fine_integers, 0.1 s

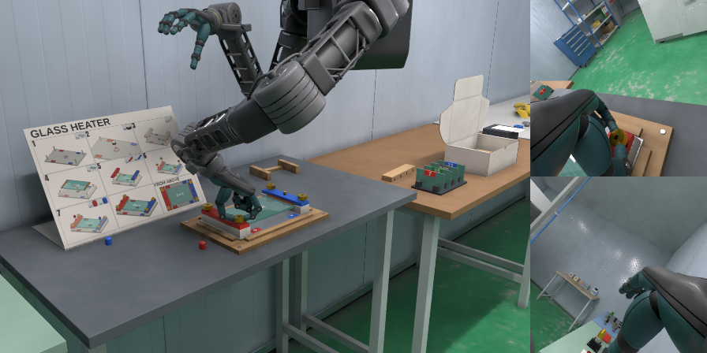R 419 41 448, 46 54 -70, 44 55 71, 96, tips 15 -12 123, 21 106 124, 4 106 125, -13 107 122. L 318 154 50, 0 0 -100, 99 -15 0, 9, tips 18 -30 107, 18 -63 108, 7 -45 62, -10 -43 55. Base. Camera 528 1296 546, -22 -92 -31, -97 23 0
41948,4123,44844,9042,25141,10438,9600,1496,-1204,12306,2111,10566,12424,396,10634,12532,-1254,10669,12162,31812,15398,5025,23787,20468,-46,923,1794,-2953,10677,1766,-6282,10828,659,-4472,6239,-991,-4309,5540,0,0,0

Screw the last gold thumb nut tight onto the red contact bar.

41953,4134,44896,9037,25143,10450,9600,1492,-1200,12307,2112,10562,12425,393,10631,12533,-1256,10666,12164,31744,15650,5021,28149,13924,18,0,1823,-3905,10221,2003,-5159,10301,657,-4474,6230,-986,-4228,5600,-17,-9,0
